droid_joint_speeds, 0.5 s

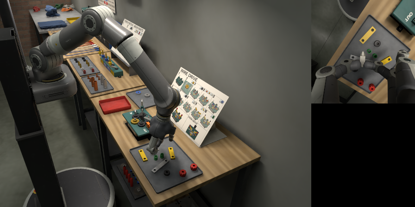R joints 54 53 -2 83 -14 63 -108, 400 -479 110, -9 14 -99, 83 56 1, 6, tips 0 -17 159, 30 102 174, 0 12 160, -30 96 176. Torso joints 868. Base. Camera -6 -1231 863, 40 75 -52, 89 -47 1

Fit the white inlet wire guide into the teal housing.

[-0.32, -0.51, 0.00, 0.72, 0.25, -0.28, 0.69, 1.00, 0.000, 0.000, 0.000, 0.000, 0.000, 0.000, 0.000, 0.000, 0.000, 0.000, -0.002, 0.001, 0.000, 0.000, 0.000, 0.000]
